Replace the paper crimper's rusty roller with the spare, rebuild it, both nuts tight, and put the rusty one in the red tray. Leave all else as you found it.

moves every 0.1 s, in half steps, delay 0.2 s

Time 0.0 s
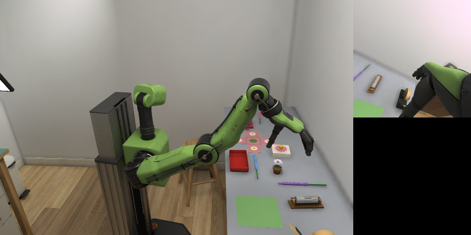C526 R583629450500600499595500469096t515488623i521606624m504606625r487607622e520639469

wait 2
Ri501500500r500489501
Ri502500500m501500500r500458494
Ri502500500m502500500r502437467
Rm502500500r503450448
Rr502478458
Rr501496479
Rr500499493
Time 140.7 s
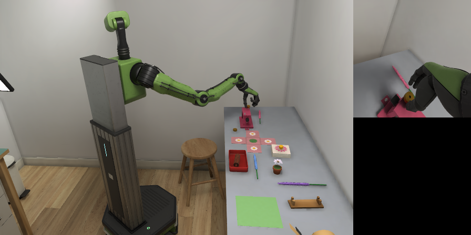C526 R611691681500600500598500519041t512513625i523569625m506569625r490541564e526656638

R438500501t502509499
R429500483500504500500t498500500m501501500r500499501
R462498469500510500500t497497501
R492500459501516502500r500500501
R501504446499518502500t498498500m498493498r500500501
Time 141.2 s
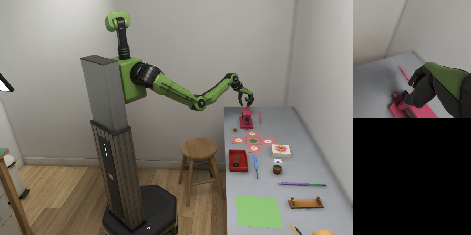C526 R602691682501600500598499519032t517526624i523569625m508576627r490540565e521665634

R494504437499520502500m497488497
R484502438499520502500m498484497
R506502465499510502500i497487499m499490498
R554500507498496501500i498485498m500499500
R569500536500488500500i500497500m500504501
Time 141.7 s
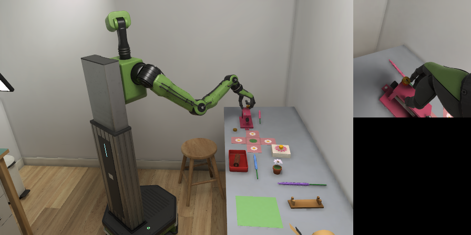C526 R602692670500600500600500505030t515524624i524572626m506566624r490540566e521667627

R539502541500486500500i500501500
R507500540500486500500
R499496540502488499500t504503500
R506498542502488499500t508505500
R517498539501490498500t510509500
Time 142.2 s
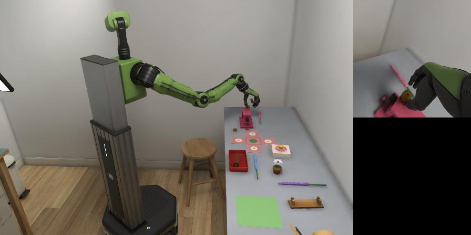C526 R610692678499600499599501516038t508517624i523569625m506570625r490540566e525657636

R500500523499494498500t509514499
R456500505t503511499
R426500490500502500500t499501500
R445498476500508500500t497498500
R481500464500512500500t497496500
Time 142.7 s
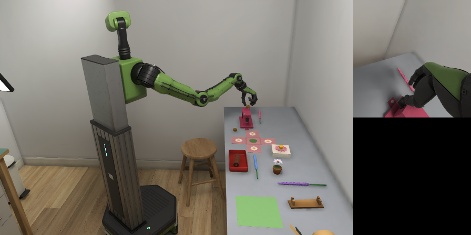C526 R604692683500600500598500521027t518527624i523570625m506570625r490540566e522662636

R500504450499518502500t498498500
R499504438499520502500m498490498
R488504437499520502500m498485497
R480504445499516502500i497490499m500487496
R485502469498510501500i497484498m500498499
